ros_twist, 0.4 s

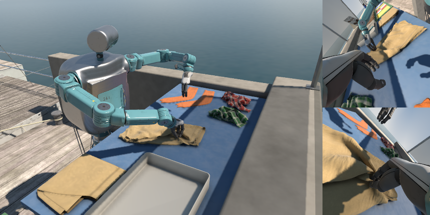R 574 78 28, 2 14 -99, 14 98 14, 0, tips 16 36 125, 22 51 125, 5 50 126. L 451 354 152, 0 0 -100, -44 90 0, 40, tips 15 -19 124, 21 -74 125, 4 -74 125. Base. Camera 1141 -831 752, -53 71 -46, 81 59 -3

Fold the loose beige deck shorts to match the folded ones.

right_twist: {linear: {x: 0.000, y: 0.000, z: 0.000}, angular: {x: 0.00, y: 0.00, z: 0.00}}
right_gripper: {position: 0.003}
right_thumb: {thumb_x: -0.009, thumb_y: -0.102, thumb_z: 0.043}
right_index: {index_x: 0.006, index_y: 0.094, index_z: 0.035}
right_middle: {middle_x: -0.002, middle_y: 0.067, middle_z: 0.020}
left_twist: {linear: {x: 0.000, y: 0.000, z: 0.000}, angular: {x: 0.00, y: 0.00, z: 0.00}}
left_gripper: {position: 0.040}
left_thumb: {thumb_x: 0.000, thumb_y: 0.000, thumb_z: 0.000}
left_index: {index_x: 0.000, index_y: 0.000, index_z: 0.000}
left_middle: {middle_x: 0.000, middle_y: 0.000, middle_z: 0.000}
cmd_vel: {linear: {x: 0.000, y: 0.000}, angular: {z: 0.000}}
